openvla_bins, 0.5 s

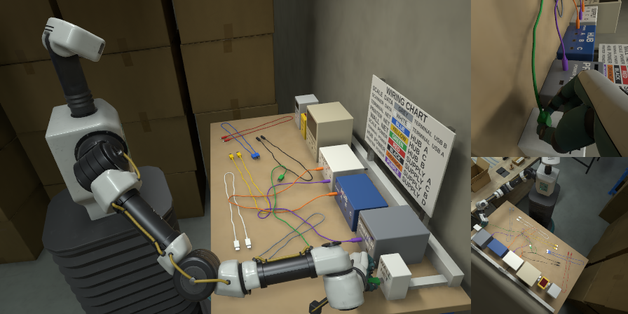R 361 330 860, 77 48 41, -10 -55 83, 4, tips 15 33 124, 16 59 125, 7 45 63, -10 43 56, -22 42 51. Base. Camera 1658, -10 -84 -53

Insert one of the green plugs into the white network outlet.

132 127 128 128 128 128 0 128 134 126 130 122 126 128 128 128 128 128 128 128 128 128 128 128 128
